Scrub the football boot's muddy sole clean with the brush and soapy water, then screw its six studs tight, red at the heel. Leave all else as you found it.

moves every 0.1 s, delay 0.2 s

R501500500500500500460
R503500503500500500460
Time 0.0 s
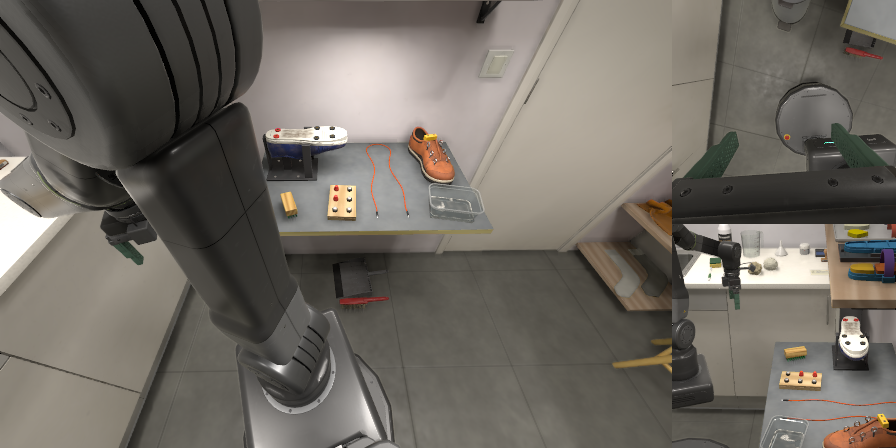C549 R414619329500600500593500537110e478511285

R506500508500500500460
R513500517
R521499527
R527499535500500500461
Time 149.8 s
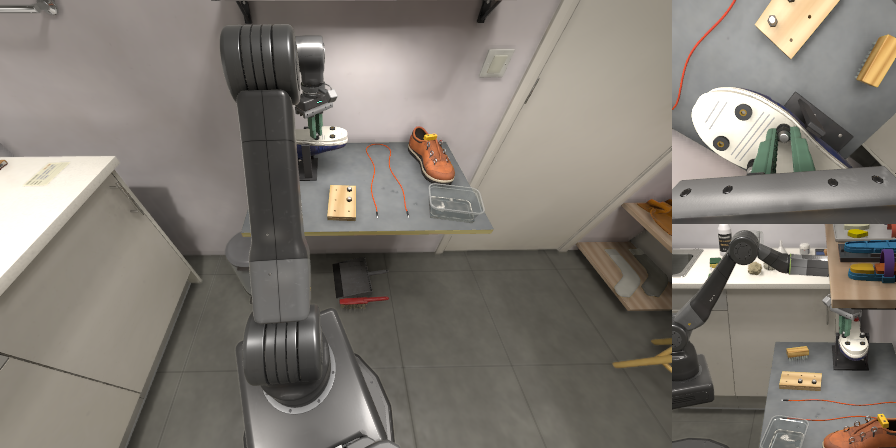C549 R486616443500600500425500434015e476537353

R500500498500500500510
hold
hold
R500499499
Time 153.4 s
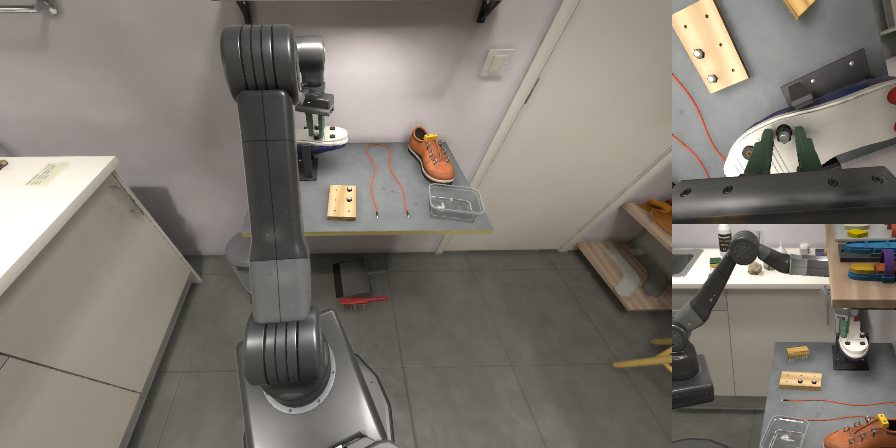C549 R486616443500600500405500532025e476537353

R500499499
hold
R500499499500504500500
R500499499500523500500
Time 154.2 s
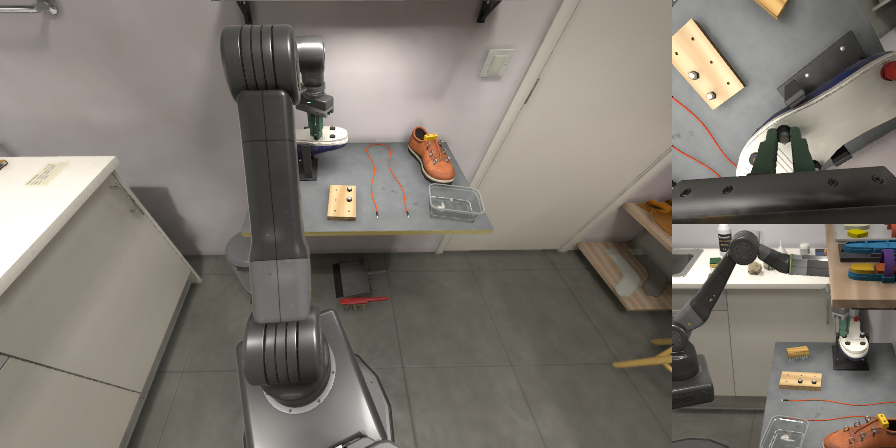C549 R486616443500600500427500568015e476537353

R500499499500554500500
R500499499500554500500
R500499498500554500500
R500499498500554500500
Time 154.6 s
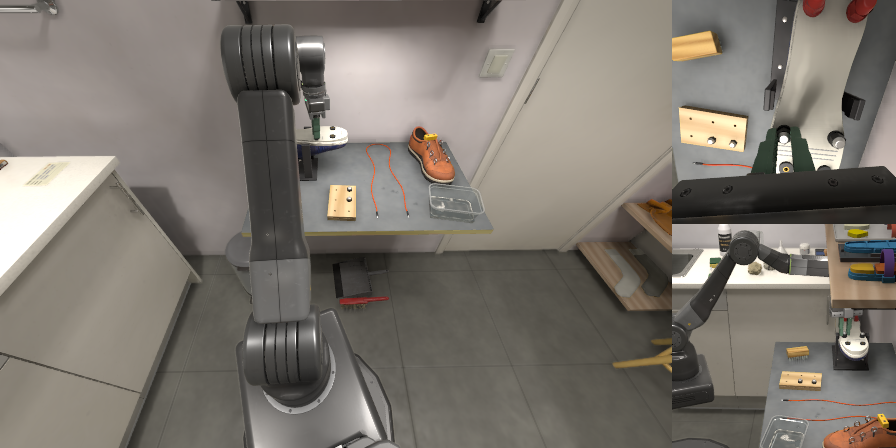C549 R486616443500600500498500600015e476537353

R500499499500555500500
R500499499500555500500
R500499499500554500500
R499499499500554500500
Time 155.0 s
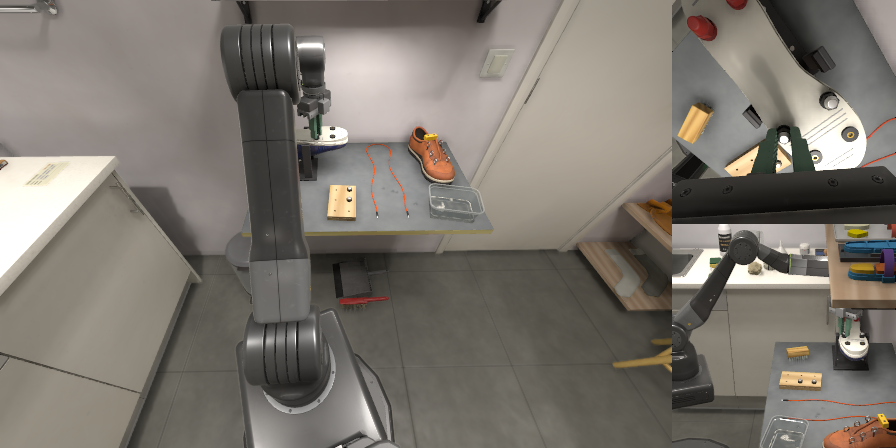C549 R486616443500600500571500570015e476537353

R499499499500554500500
R499499499500554500500
R499499499500554500500
R499499499500554500500
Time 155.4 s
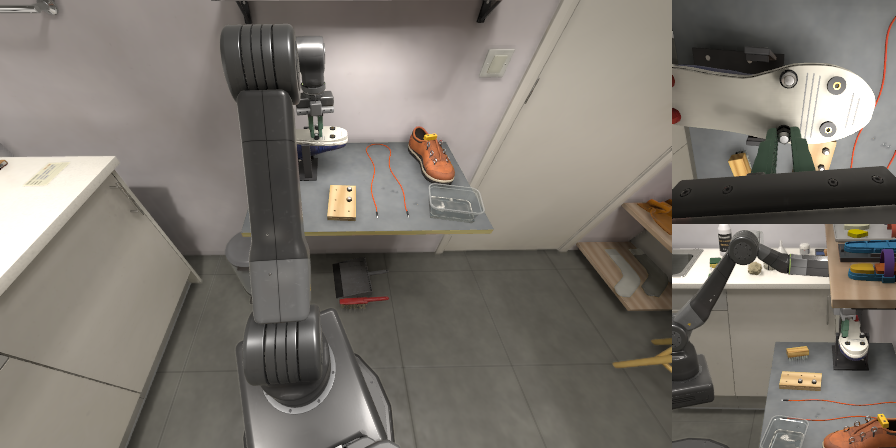C549 R486616443500600500600500498015e476537353

R500499498500554500500
R500499498500555500500
R499499499500555500500
R499499499500554500500
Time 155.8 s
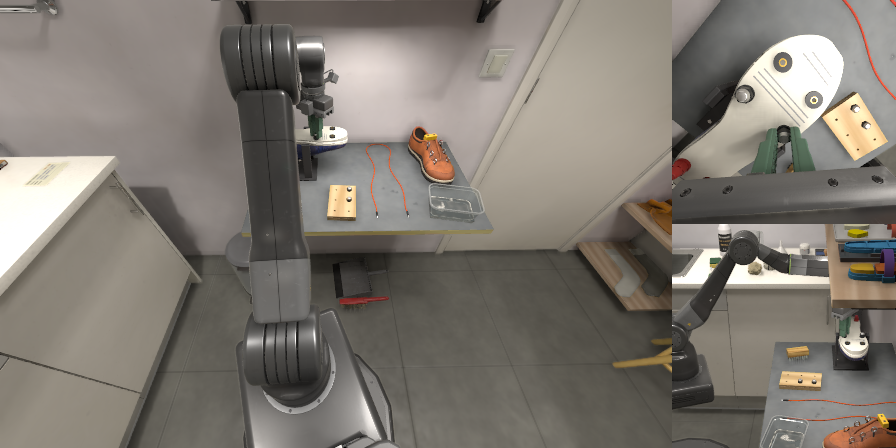C549 R486616443500600500568500426015e476537353

R499499499500554500500
R500499499500554500500
R500499499500554500500
R500499499500554500500
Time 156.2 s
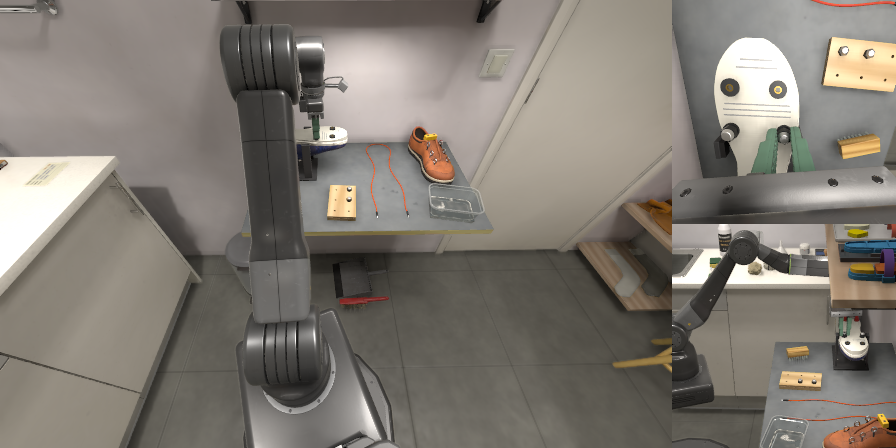C549 R486616443500600500494500400015e476537353

R499499499501551500500
R499499499501532500500
R500499499500512500500
hold
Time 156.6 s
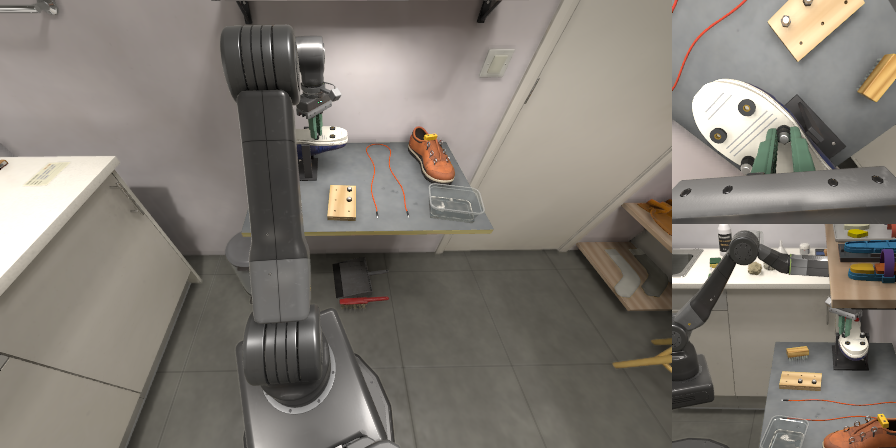C549 R486616443500600500427500431015e476537353

hold
R500499498500500500510
hold
hold
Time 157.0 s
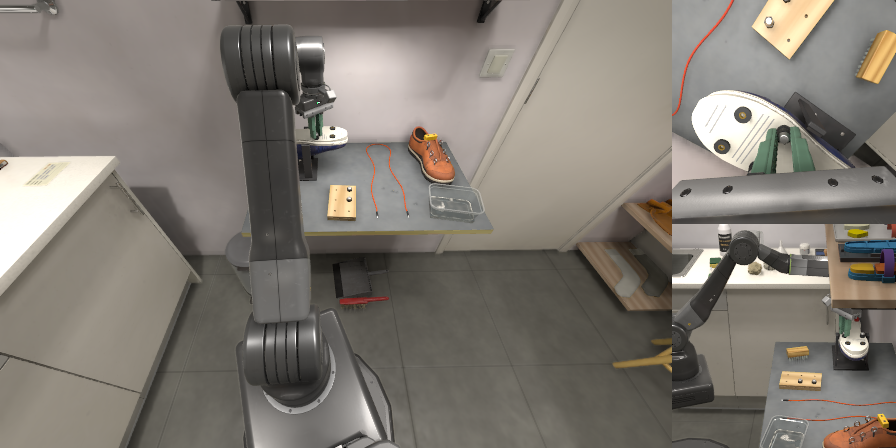C549 R486616443500600500425500434015e476537353

hold
hold
hold
R499499499500496500500
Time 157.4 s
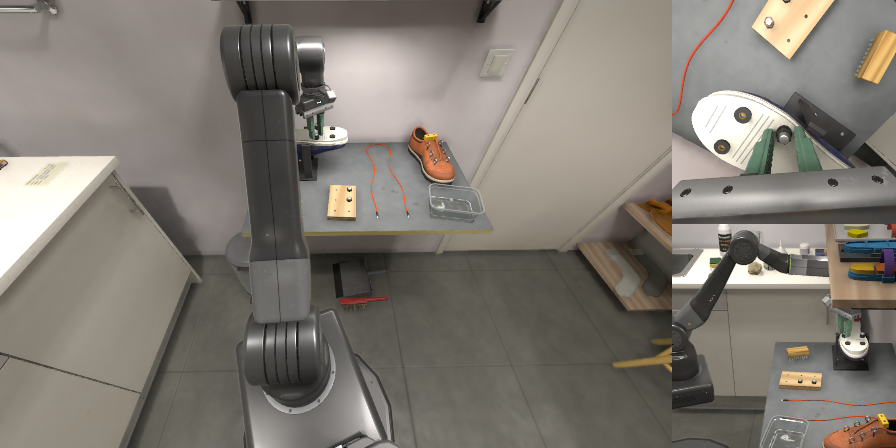C549 R486616443500600500424500434025e476537353

R499499499500477500500
R499499499500457500500
R500499499500448500500
R500499499500446500500
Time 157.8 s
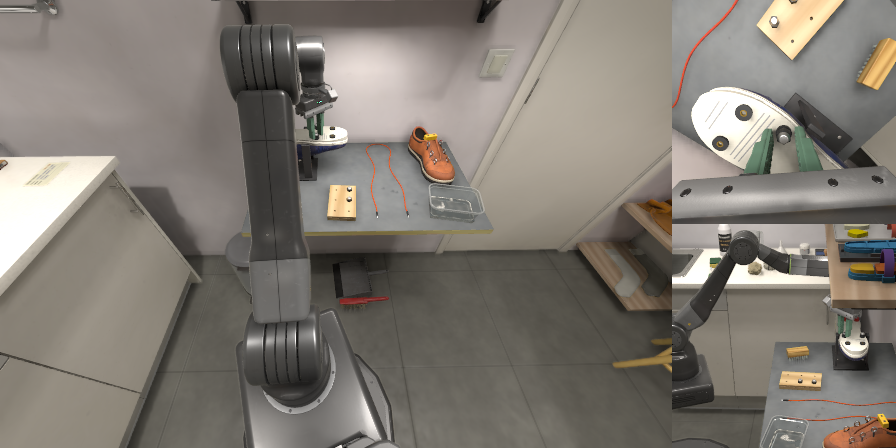C549 R486616443500600500441500419025e476537353

R500499499500446500500
R500499499500446500500
R499499499500446500500
R499499499500446500500
